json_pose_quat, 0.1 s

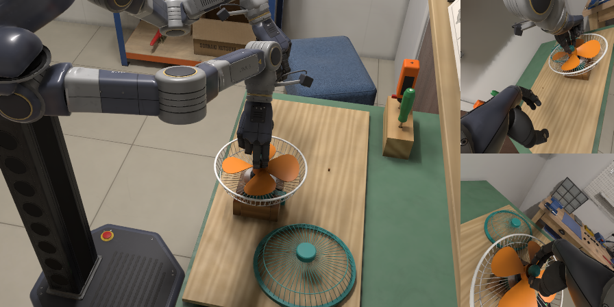R 513 -16 170, 0 -1 -100, 9 -100 1, 22, tips 14 27 124, 23 64 125, 6 65 126, -10 43 56, -22 42 51. L 481 259 217, 0 0 -100, -81 58 0, 48, tips 15 -15 124, 23 -78 126, 6 -78 126, -10 -40 66, -21 -40 59. Base. Camera 642 -917 1052, -16 70 -69, 98 22 0
{"right": {"position": [0.513, -0.016, 0.170], "rotation": [0.003, 0.999, 0.046, 0.000], "gripper": 0.022, "thumb": [0.014, 0.027, 0.124], "index": [0.023, 0.064, 0.125], "middle": [0.006, 0.065, 0.126], "ring": [-0.010, 0.043, 0.056], "little": [-0.022, 0.042, 0.051]}, "left": {"position": [0.481, 0.259, 0.217], "rotation": [0.001, 0.456, -0.890, 0.002], "gripper": 0.048, "thumb": [0.015, -0.015, 0.124], "index": [0.023, -0.078, 0.126], "middle": [0.006, -0.078, 0.126], "ring": [-0.010, -0.040, 0.066], "little": [-0.021, -0.040, 0.059]}, "base": [0.000, 0.000, 0.000]}

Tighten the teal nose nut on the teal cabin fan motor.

{"right": {"position": [0.514, -0.016, 0.171], "rotation": [0.000, 0.978, 0.206, -0.001], "gripper": 0.029, "thumb": [0.015, 0.024, 0.124], "index": [0.023, 0.067, 0.125], "middle": [0.006, 0.067, 0.125], "little": [-0.021, 0.041, 0.051]}, "left": {"index": [0.024, -0.079, 0.126], "middle": [0.006, -0.079, 0.125]}}
